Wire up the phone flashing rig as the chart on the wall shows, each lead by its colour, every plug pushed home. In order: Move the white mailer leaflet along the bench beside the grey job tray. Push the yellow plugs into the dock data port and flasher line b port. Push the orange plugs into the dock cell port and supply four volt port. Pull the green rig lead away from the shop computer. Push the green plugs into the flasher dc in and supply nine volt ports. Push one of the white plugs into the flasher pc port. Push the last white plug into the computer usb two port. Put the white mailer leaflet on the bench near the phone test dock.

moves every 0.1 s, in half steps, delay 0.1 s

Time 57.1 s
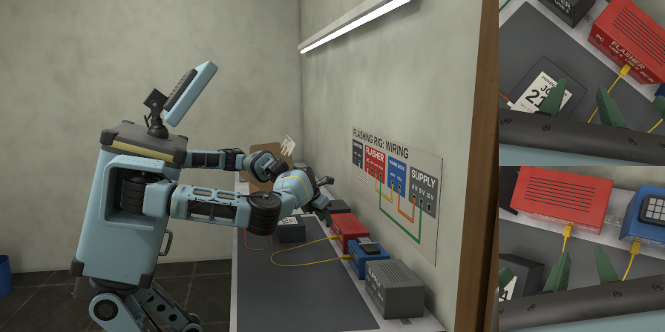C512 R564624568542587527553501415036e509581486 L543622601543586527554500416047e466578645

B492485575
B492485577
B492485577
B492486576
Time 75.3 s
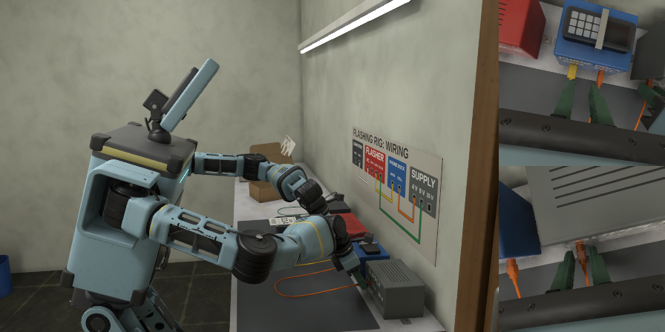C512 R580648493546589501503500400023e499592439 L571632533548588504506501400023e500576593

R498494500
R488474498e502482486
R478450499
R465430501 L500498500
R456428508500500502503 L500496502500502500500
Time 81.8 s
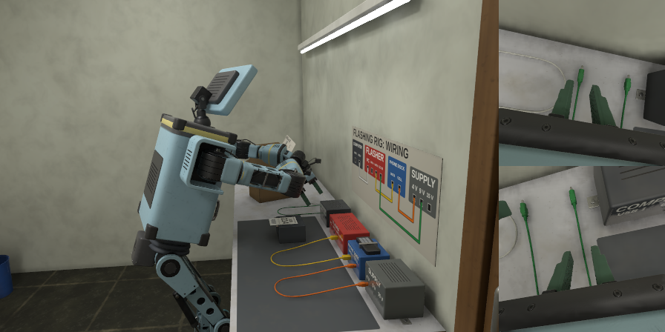C512 R564643667550587503505500400029e535593588 L583637698554584502504500400026e480580719

R526550503
R525546505
R519534504
R512520502
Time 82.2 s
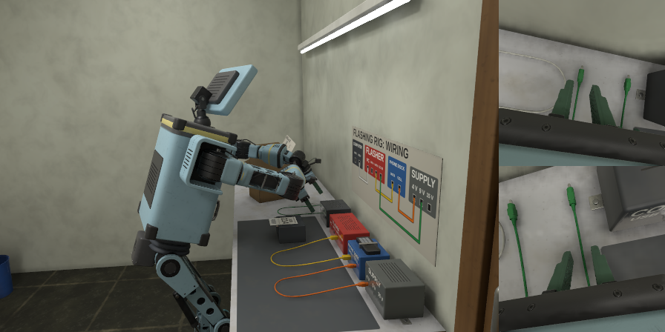C512 R570653668550587502505500400029e533596590 L583637698554584502504500400026e480580719

R509514500
R507512499
R504506500
hold
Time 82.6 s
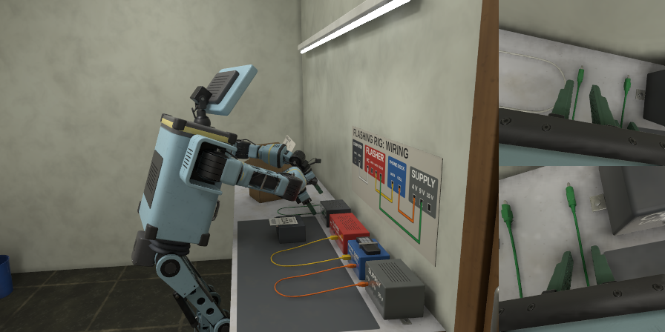C512 R571655668550587502505500400029e532597591 L583637698554584502504500400026e480580719

hold
R503502499500500500471
hold
R502502501
hold
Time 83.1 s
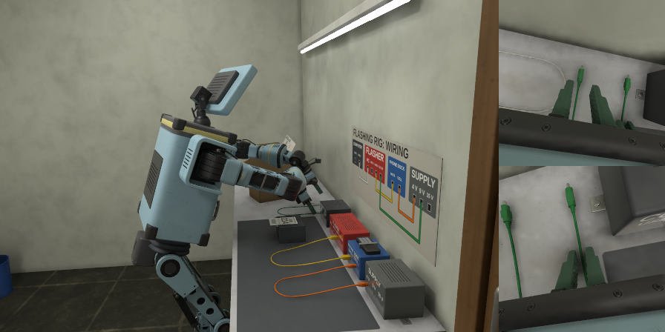C512 R571655667550587502505500400003e532597590 L583637698554584502504500400026e480580719

hold
hold
hold
hold
R483494497
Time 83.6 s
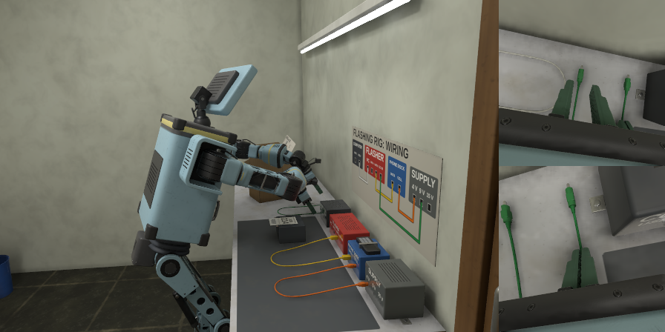C512 R571655667550587502505500400002e532597591 L583637698554584502504500400026e480580719

R463488493
R441488487
R425494483
R421498481500500500500
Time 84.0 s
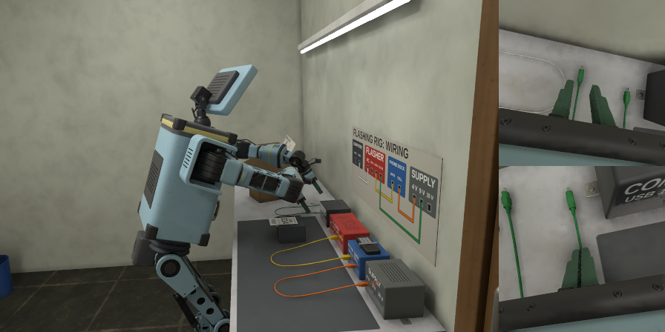C512 R559653665550586503505500400002e533599587 L583637698554584502504500400026e480580719

R426500484
R442506488e502500497
R461512492e506488501
R482510495e503490502
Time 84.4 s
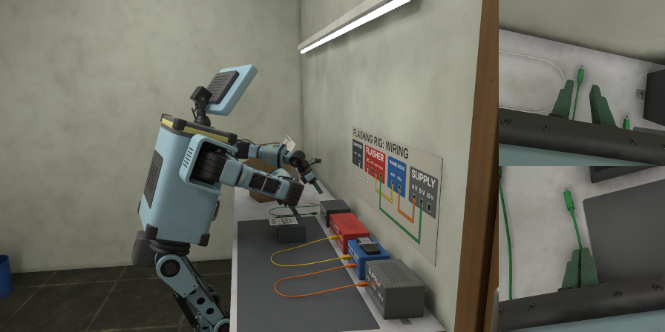C512 R547654663551586503505500400002e533599585 L583637698554584502504500400026e480580719

hold
hold
hold
R500500500500500500524
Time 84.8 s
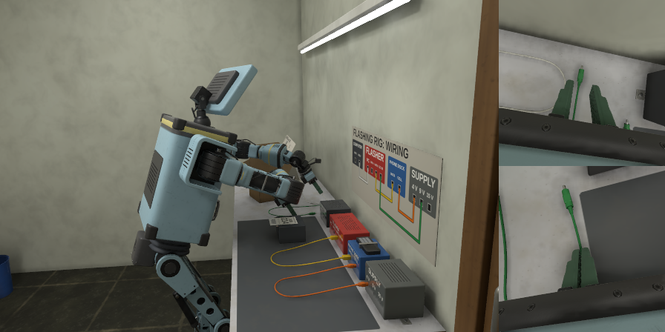C512 R546655662550586503505500400002e533599585 L583637698554584502504500400026e480580719

hold
hold
hold
R502496501
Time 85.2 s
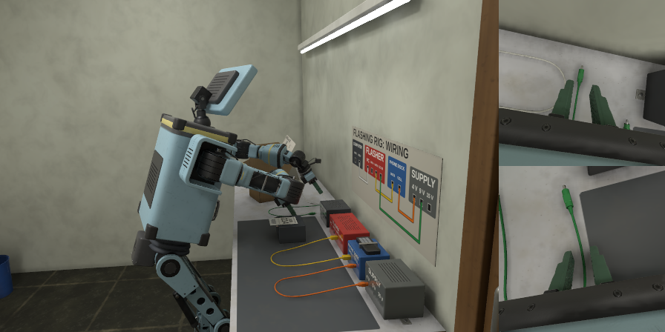C512 R546655662550586503505500400026e533599585 L583637698554584502504500400026e480580719

R504478500
R511456501 L500502500
R529448502501496498500 L500508500
R546454503500492496500 L499514497
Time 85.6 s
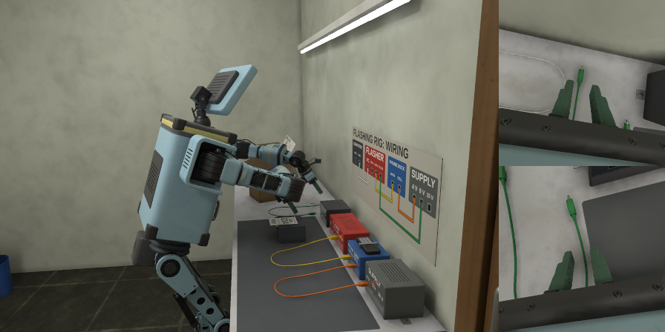C512 R548649663550586503506500400026e535597585 L583637698554584502504500400026e480580719

R555464504500492496500 L499518497
R551476503500492496500 L501518498
R533488503 L500512500
hold
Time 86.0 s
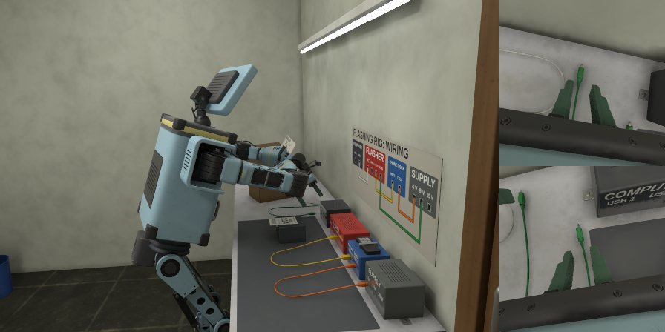C512 R559642663553585506512500401026e538591583 L583641697554584502504500400026e481582718

hold
hold
R522526506500498500500 L517526503502496501500
R543550508 L532552504502494501500
R542556507 L534558501
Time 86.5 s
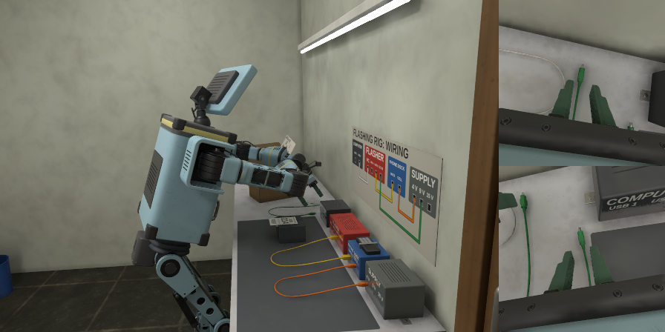C512 R562645664553585507512500401026e537593583 L585644698553584503505500400026e483585712

R529542505 L529540502
R517528503 L518526501
R509518500 L510518499
R506512501 L507512499
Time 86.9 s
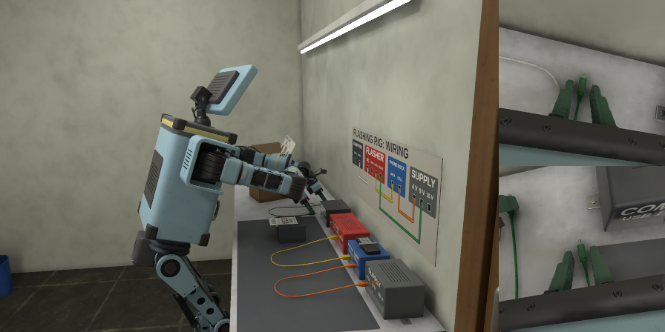C512 R568653665553585507513500401026e536595585 L591652698553585504506500400026e487588704

R506508501 L506508501
hold
L501502498
hold
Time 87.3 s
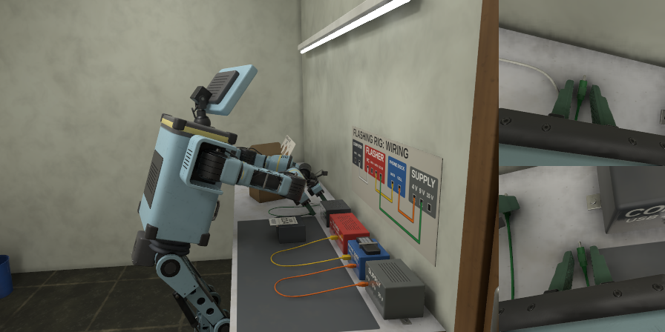C512 R569655665553585507513500401026e535595585 L592654699553584504506501400026e488589702

hold
R500504500 L499502502
R500506500 L499506502
R500508500 L500508500
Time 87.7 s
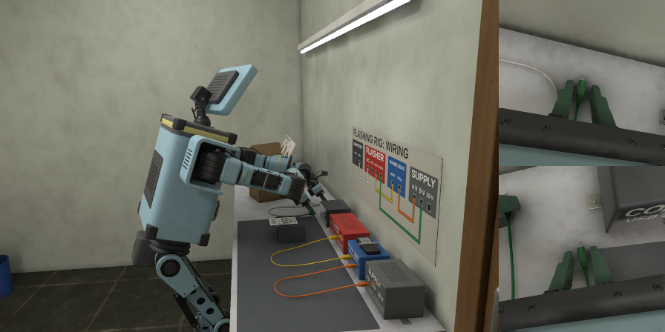C512 R569655665553585507513500401026e535596585 L592654698554584504506501400026e487589702

R500508500 L500508500
R500510500500500500500
hold
R500510500500500500474 L500508500499500502474
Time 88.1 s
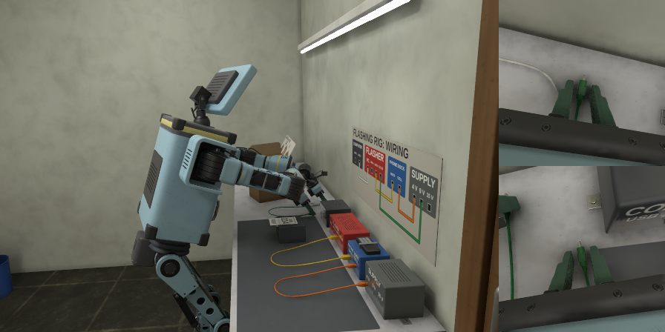C512 R569655665554584507513500401026e535596585 L592654698554584504506501400026e488589702

hold
hold
hold
hold
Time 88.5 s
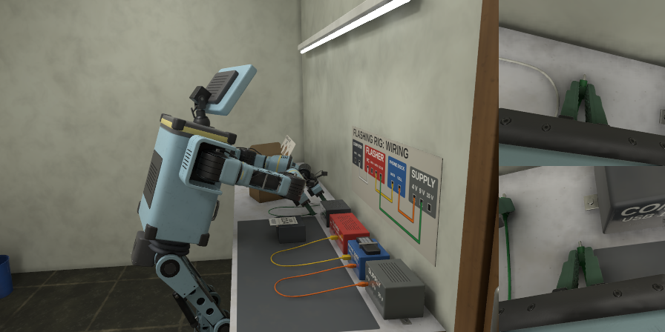C512 R569655664554584506512499401011e535596585 L591654698554584504506500400011e488589701

hold
R500476500 L502474501
R504442489501498503500 L503440499
R515418460500496500500 L508416491500494500500
